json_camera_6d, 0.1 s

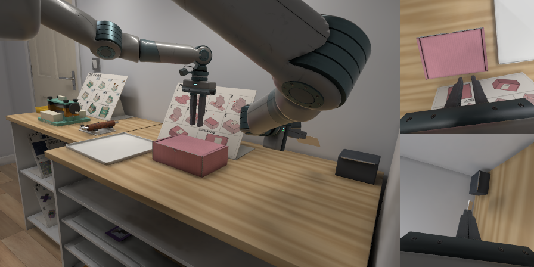R 326 4 874, 73 15 67, -22 98 2, 0. L -16 -42 1079, -7 97 22, -79 -19 58, 26. Base. Camera 375, 4 -96 -26
{"right": {"position": [0.326, 0.004, 0.874], "rotation": [0.651, 0.160, -0.742, -0.221, 0.975, 0.016], "gripper": 0.000}, "left": {"position": [-0.016, -0.042, 1.079], "rotation": [-0.602, 0.134, -0.787, -0.795, -0.192, 0.576], "gripper": 0.026}, "base": [0.000, 0.000, 0.000]}

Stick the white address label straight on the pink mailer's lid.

{"right": {"position": [0.264, -0.001, 0.885], "rotation": [0.646, 0.160, -0.746, -0.224, 0.974, 0.016], "gripper": 0.000}, "left": {"position": [-0.016, -0.043, 1.080], "rotation": [-0.602, 0.135, -0.787, -0.795, -0.192, 0.575], "gripper": 0.026}, "base": [0.000, 0.000, 0.000]}
